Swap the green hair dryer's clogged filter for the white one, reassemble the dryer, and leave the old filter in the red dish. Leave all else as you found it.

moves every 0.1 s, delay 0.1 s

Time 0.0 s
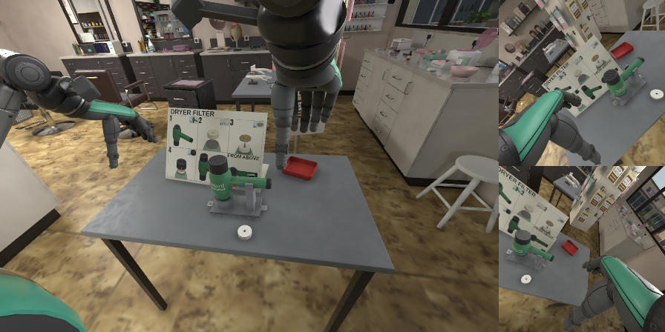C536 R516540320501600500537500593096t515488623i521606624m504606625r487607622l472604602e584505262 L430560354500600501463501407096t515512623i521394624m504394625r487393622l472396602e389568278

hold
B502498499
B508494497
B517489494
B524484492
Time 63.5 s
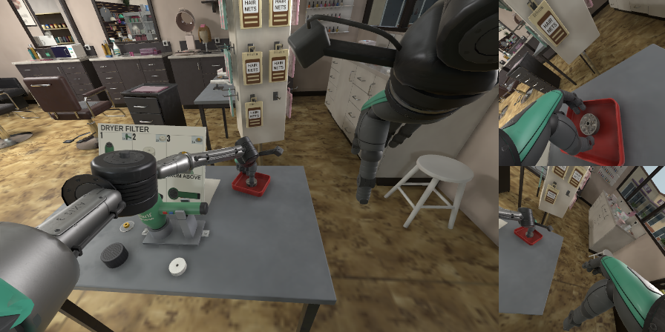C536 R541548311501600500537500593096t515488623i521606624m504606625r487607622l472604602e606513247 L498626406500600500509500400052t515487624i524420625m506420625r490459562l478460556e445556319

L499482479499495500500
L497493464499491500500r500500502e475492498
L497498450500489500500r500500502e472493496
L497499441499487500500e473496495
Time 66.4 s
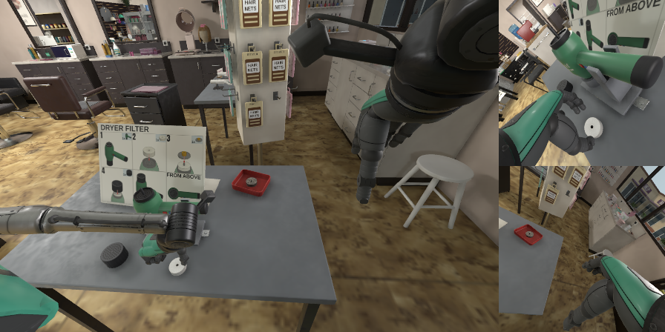C536 R541548311501600500537500593096t515488623i521606624m504606625r487607622l472604602e606513247 L446623323500600500591500458053t515488624i524420625m506419625r490459566l479461560e391549292

L500516498
L500517498
L500514499
L500509500
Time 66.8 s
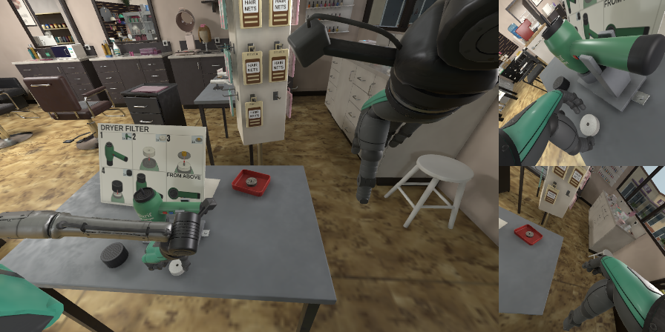C536 R541548311501600500537500593096t515488623i521606624m504606625r487607622l472604602e606513247 L446630322500600500591500458053t515488624i524420625m506419625r490459566l479461560e393551293

L501505499
hold
hold
hold
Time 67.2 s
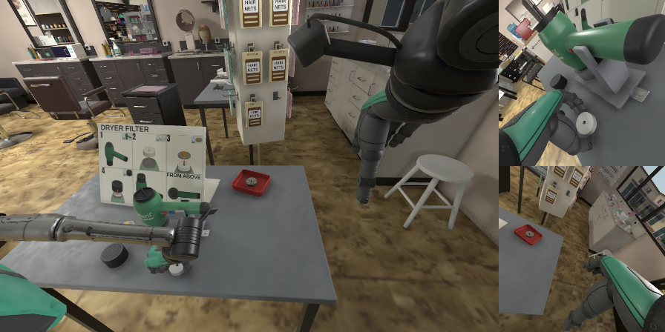C536 R541548311501600500537500593096t515488623i521606624m504606625r487607622l472604602e606513247 L446632322500600500591500458053t515488624i524420625m506419625r490459566l479461560e393552293

Lt500494500i500505500m500505500
hold
hold
Lt500496500i500504500m500504500
Lt500496500i500504500m500504500
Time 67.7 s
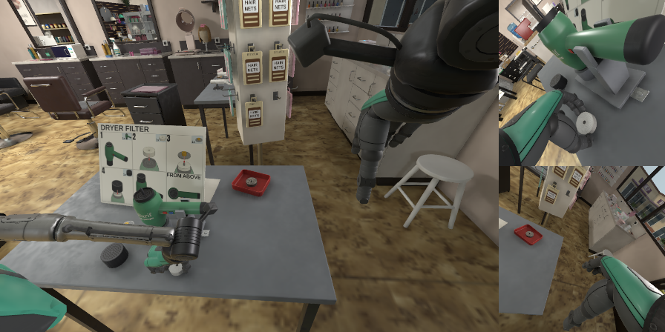C536 R541548311501600500537500593096t515488623i521606624m504606625r487607622l472604602e606513247 L446632322500600500591500458043t515482624i524424625m506424625r490459566l479461560e393552293

Li500504500m500504500
Lt500496500i500504500m500504500
Lt500501500i500499500m500504500
Lt501496500i499501500m500501500
Lt501490498i499503499m500502499r500500498l500499498
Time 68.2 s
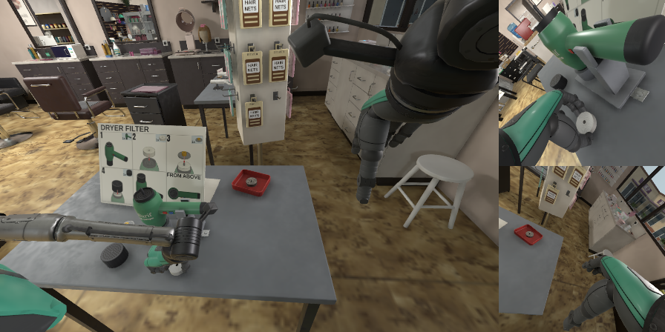C536 R541548311501600500537500593096t515488623i521606624m504606625r487607622l472604602e606513247 L446632322500600500591500458038t515481624i524427625m506429625r490459566l479461560e393552293

Lt501486497i499506499m500503498r500500497l501500497
Lt500491498i500504499m500503499l501500497
L500495500t500491499i500507499m500505499r500500497l501500497
L500485500r500500497
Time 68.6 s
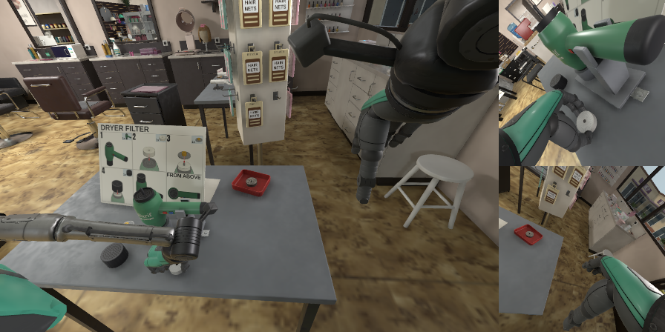C536 R541548311501600500537500593096t515488623i521606624m504606625r487607622l472604602e606513247 L446632322500600500591500458035t515478624i524427625m506429625r490460563l479461557e393552293

L500476502i499507499l500500498e496488498
L501470503t501489498r499500497l500500498
L503463506l500500498
L504456510t501488498r500499497l500499498
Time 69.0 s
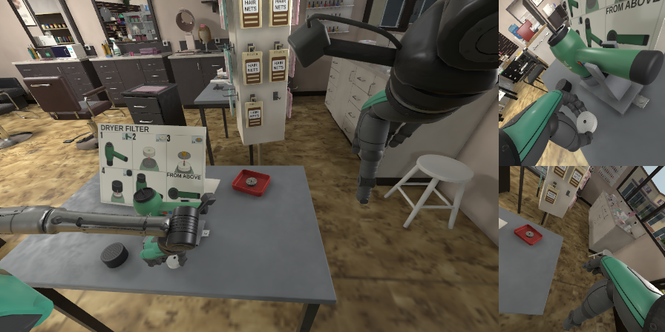C536 R541548311501600500537500593096t515488623i521606624m504606625r487607622l472604602e606513247 L446623323500600500591500458035t515479624i524428625m506430625r490460560l479461554e392548292

L503452512t501486497i499507499m500505498r500499498
L502451513m500506498l500499499
L501454513r500499499l500499499e500483502
L500460512500501500500e500478502
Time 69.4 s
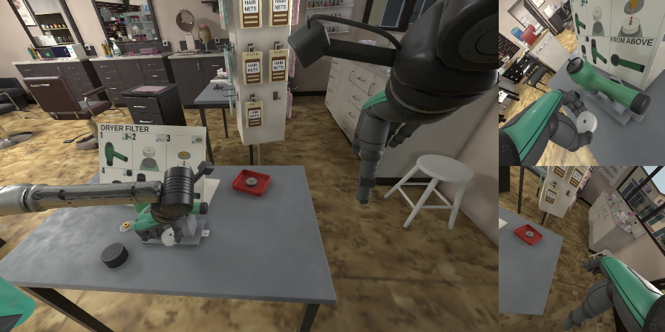C536 R541548311501600500537500593096t515488623i521606624m504606625r487607622l472604602e606513247 L447603328500600500591500458034t515478624i524428625m506430625r490459557l479460552e391544292

L499465511500502500500e499479500
Re500499499 L497467512500503500500r499499499l500499499e499480497
Re500499499 L492463518500504500500e497481493
L487463521500508500500e493489488
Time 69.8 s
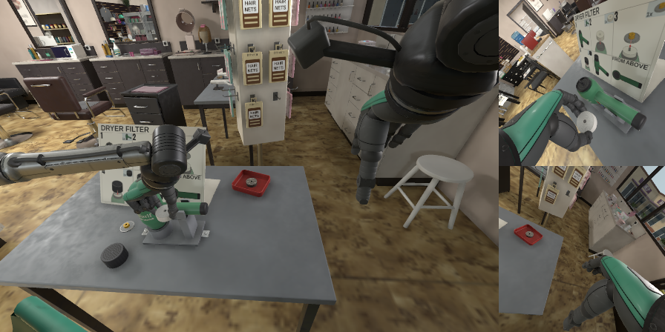C536 R541548311501600500537500593096t515488623i521606624m504606625r487607622l472604602e606513247 L447587333500600500590500456034t515478624i524428625m506430625r490458556l478459551e390535291

L485474518500519500500
L486487514501528500500
L485495512501532499500e481529466
L484497512501534499500e484535463
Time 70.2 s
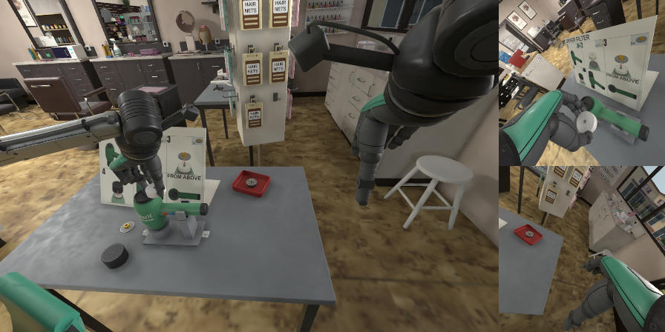C536 R541549311501600500538500593096t515488623i521606624m504606625r487607622l472604602e606513247 L441577340500600499576500435034t515478624i524428625m506430625r490458556l478458551e385536284

L483500512501534500500e487536463
L482501512501533500500e491533464
L481504512501533500500
L482504512501531500500
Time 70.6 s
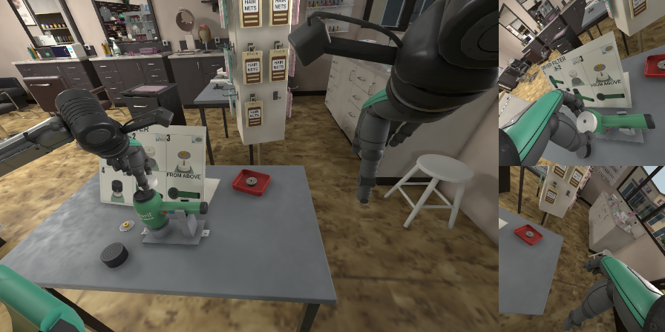C536 R541548311501600500537500593096t515488623i521606624m504606625r487607622l472604602e606513247 L433576346500600499530499404034t515478624i524428625m506430625r490458556l478458551e379553265

L484504510501526500500
L487503509501521500500
L491502506500515500500
L494501503500510500500e501506497
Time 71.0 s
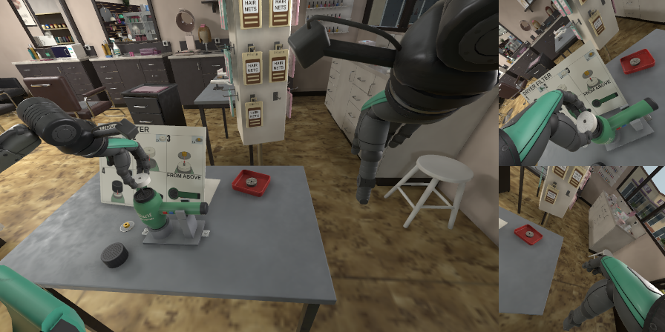C536 R541548311501600500537500593096t515488623i521606624m504606625r487607622l472604602e606513247 L427577350500600500496500400034t515478624i524428625m506430625r490458556l478458551e379556260

hold
L499500500
hold
hold
hold
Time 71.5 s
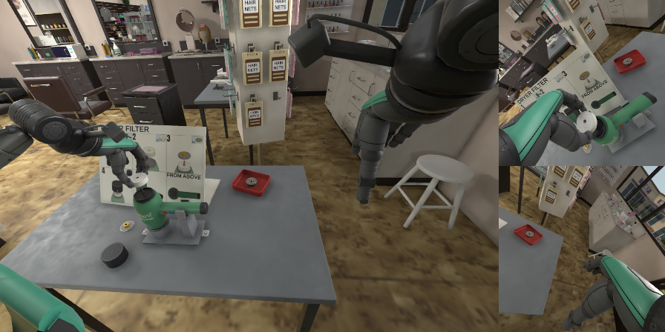C536 R541548311501600500537500593096t515488623i521606624m504606625r487607622l472604602e606513247 L425578351500600500487500401034t515478624i524428625m506430625r490458556l478458551e379558259

L499506500
L497511499
L497513499
L499512499
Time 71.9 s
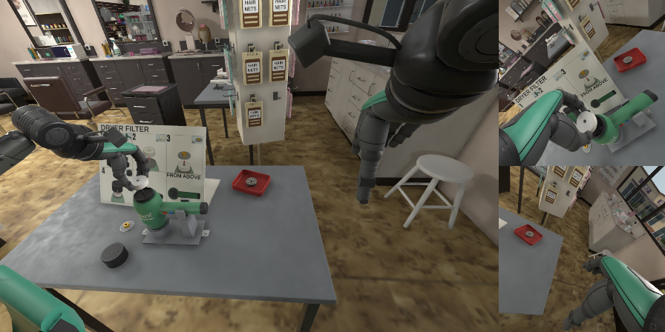C536 R541548311501600500537500593096t515488623i521606624m504606625r487607622l472604602e606513247 L425581351500600500487500401034t515478624i524428625m506430625r490458556l478458551e379558258

L500510500
L500507500
L500504500
hold
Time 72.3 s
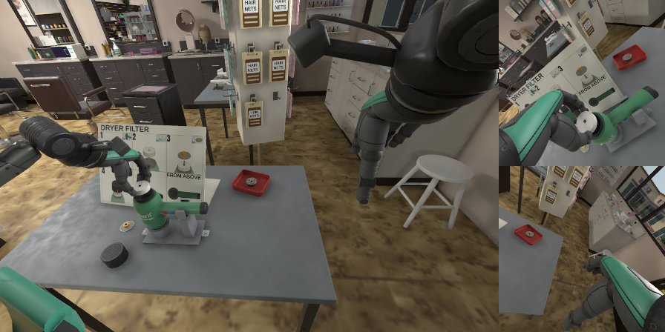C536 R541548311501600500537500593096t515488623i521606624m504606625r487607622l472604602e606513247 L424585351500600500487500401034t515478624i524428625m506430625r490458556l478458551e379559256

hold
hold
L500504500
L500509499
L499511499e501504497
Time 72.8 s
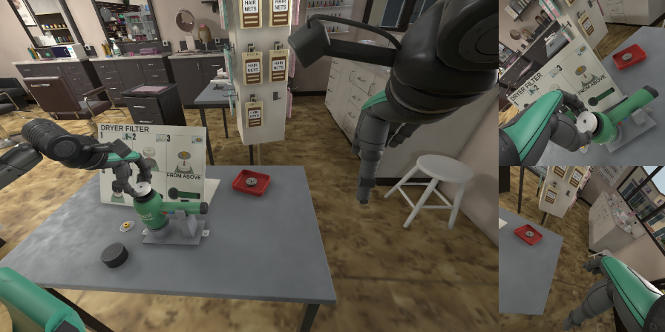C536 R541548311501600500537500593096t515488623i521606624m504606625r487607622l472604602e606513247 L425586351500600500487500401034t515478624i524428625m506430625r490458556l478458551e379559256

L500509500e501505498
hold
L500502500i499508498m500505499r500499500
hold
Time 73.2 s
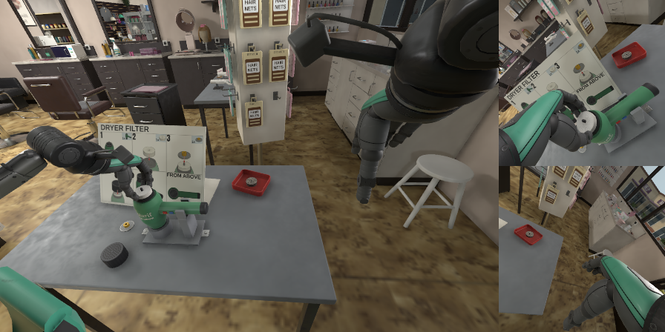C536 R541548311501600500537500593096t515488623i521606624m504606625r487607622l472604602e606513247 L424589351500600500487500401034t515478624i524428625m506430624r490458556l478458551e379560255

hold
L500501499t501490498i499506499m500503500
L500500499t500496500i500502500m500501500
L500500500t500501500i500499500m500499500
Lt500501500i500499500m500499500
L500500500t500501500i500498500m500498500
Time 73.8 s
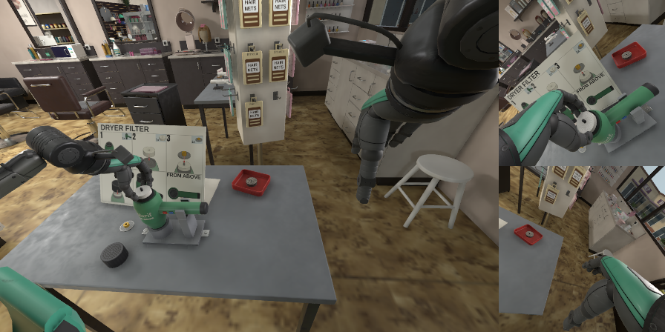C536 R541548311501600500537500593096t515488623i521606624m504606625r487607622l472604602e606513247 L424589351500600500487500401036t514479625i524428625m506429625r490457556l478458551e379560255

Lt500502500i500497500m500497500
L500499500t500506500i500494500m500493500r500501501l500501501
L500498500t500511500i500489500m500486501r500500503
L500492500t501510500m500486501r500501504l501502505
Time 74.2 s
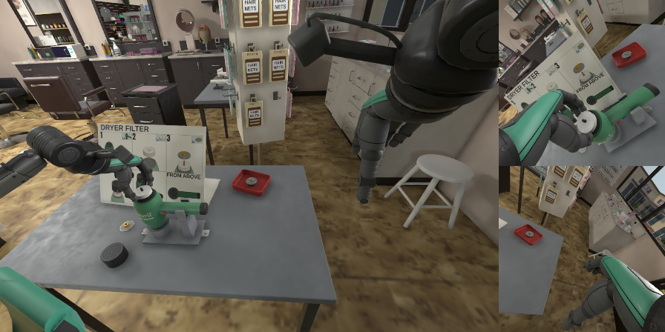C536 R541548311501600500537500593096t515488623i521606624m504606625r487607622l472604602e606513247 L424589351500600500487500401042t514482625i524424625m506426624r490457556l478458551e379560255

L500486500i500494500m500492500r500503505l501501504
L500486500r500502506l501502504
L500489500l501502503
L500493500r500499503l501501503
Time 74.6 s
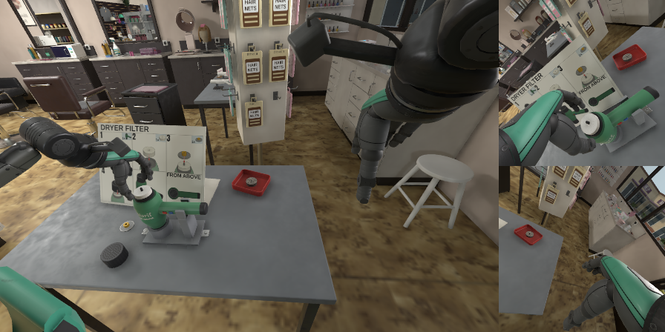C536 R541548311501600500537500593096t515488623i521606624m504606625r487607622l472604602e606513247 L424584351500600500487500401062t515492625i524415625m506414625r490460562l478461556e379559256

Lr500500502
hold
Ll500499501
Li500499500
Lt500502500i499496500m500506499
Lt500508501i497490501m499524489
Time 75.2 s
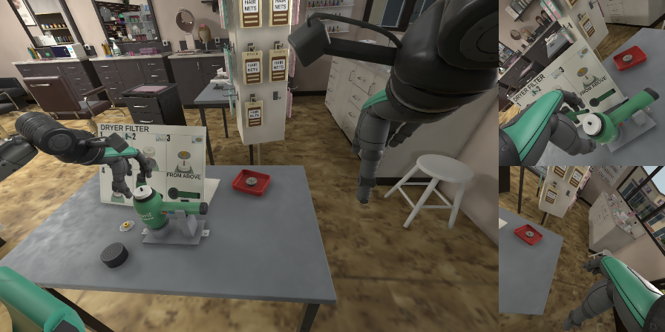C536 R541548311501600500537500593096t515488623i521606624m504606625r487607622l472604602e606513247 L424583351500600500487500401063t515492625i524415625m506414625r490460566l479461559e379558257

Lt500515500i494484500m499537472
Lt500517498i494486498m500534458
Li494491498m501517464
Li498496498m501506482
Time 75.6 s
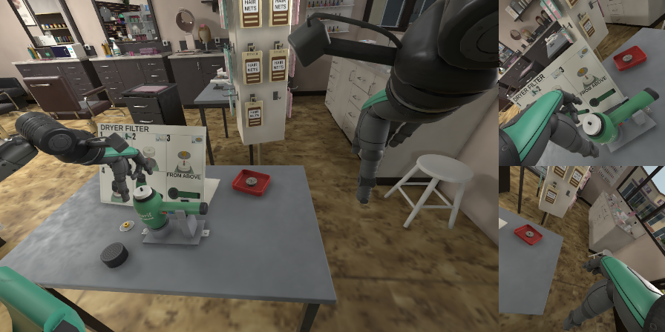C536 R541548311501600500537500593096t515488623i521606624m504606625r487607622l472604602e606513247 L424583351500600500487500401067t515506625i519398625m505451597r490460566l479461559e379558257

Li498496498m501501492
Lm500501495
hold
hold
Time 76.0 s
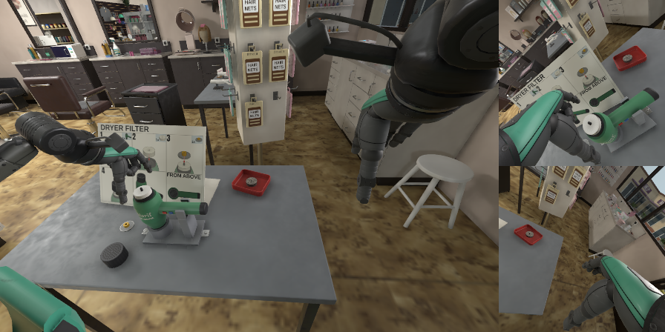C536 R541548311501600500537500593096t515488623i521606624m504606625r487607622l472604602e606513247 L424583351500600500487500401072t515512623i515394623m506456576r490460566l479461559e379558257

hold
L493494502500501500500t500496501i500504501
L484492504500502500500t500488501i500514502
L475503506500503500500t500485501i500519497e501507494
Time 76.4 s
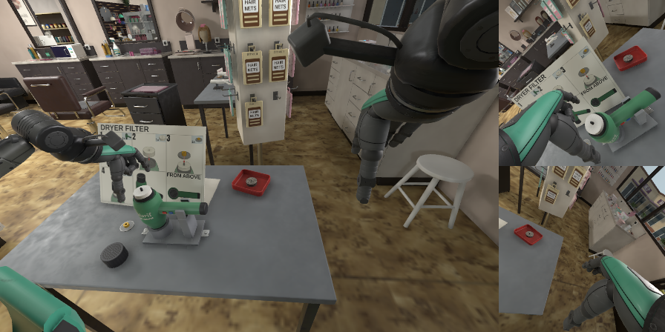C536 R541548311501600500537500593096t515488623i521606624m504606625r487607622l472604602e606513247 L421581352500600500486500401064t515507624i515399624m506456574r490460566l479461559e378558256

L469519507500504500500t500486496i500516493e502510490
L470534507500504499500t499488490i500513485e502510488
L473543506500504500500t500488483i501511486e502509488
L475547505500504500500t501491486i502510491e502508491
